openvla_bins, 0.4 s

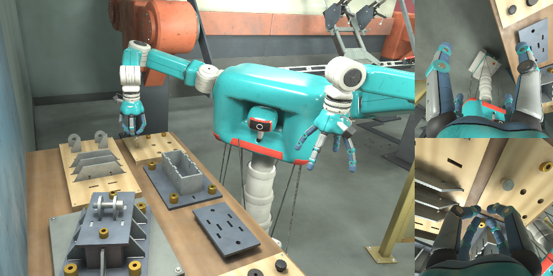R -278 -24 1215, -5 91 42, 99 -1 14, 19, tips 0 -16 123, 16 0 123, 0 17 123, -17 0 123. L 296 47 825, -7 90 42, -68 27 -68, 126, tips 0 73 123, 73 0 123, 0 -73 123, -73 0 123. Base. Camera 616, 7 -90 -43

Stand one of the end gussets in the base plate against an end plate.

63 113 149 132 87 110 40 128 128 128 128 128 128 128 128 128 128 128 128 128 128 128 128 128 128 255 128 128 128 128 128 128 128 128 128 128 128 128 128 128 128
